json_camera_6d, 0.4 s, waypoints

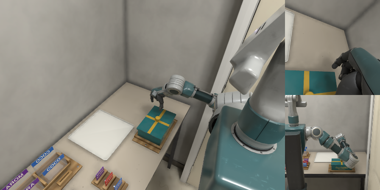R 76 51 980, -4 77 63, -51 -56 65, 42, tips 15 8 124, 15 86 126, 6 44 74, -10 40 66, -22 39 59. Base. Camera 1628, 4 -78 -63
{"arm": {"position": [0.076, 0.051, 0.980], "rotation": [-0.861, 0.293, -0.415, -0.506, -0.564, 0.653], "gripper": 0.042, "thumb": [0.015, 0.008, 0.124], "index": [0.015, 0.086, 0.126], "middle": [0.006, 0.044, 0.074], "ring": [-0.010, 0.040, 0.066], "little": [-0.022, 0.039, 0.059]}, "base": [0.000, 0.000, 0.000]}

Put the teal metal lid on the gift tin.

{"arm": {"position": [0.070, 0.036, 0.983], "rotation": [-0.862, 0.293, -0.414, -0.506, -0.564, 0.653], "gripper": 0.042, "thumb": [0.015, 0.007, 0.124], "index": [0.015, 0.086, 0.126], "middle": [0.006, 0.044, 0.074], "ring": [-0.010, 0.040, 0.066], "little": [-0.022, 0.039, 0.060]}, "base": [0.000, 0.000, 0.000]}
